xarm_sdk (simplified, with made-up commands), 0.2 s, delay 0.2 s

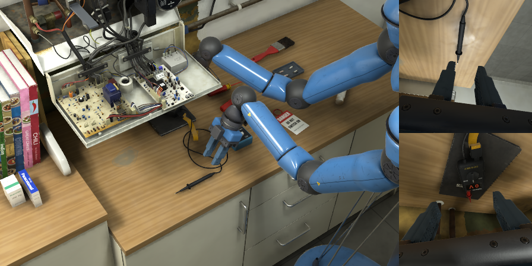R 724 -366 942, 47 -13 -87, 26 96 0, 86. L 563 -71 918, 35 35 -87, -71 71 0, 34. Camera 377 1169 2312, 13 -69 -72, -98 -19 1
right.set_servo_cartesian([724.4, -366.4, 941.7, -179.9, 29.4, 164.8])
right.set_gripper_position(782)
left.set_servo_cartesian([562.7, -71.4, 918.2, 179.9, 29.9, -134.9])
left.set_gripper_position(307)

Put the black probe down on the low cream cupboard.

finish()
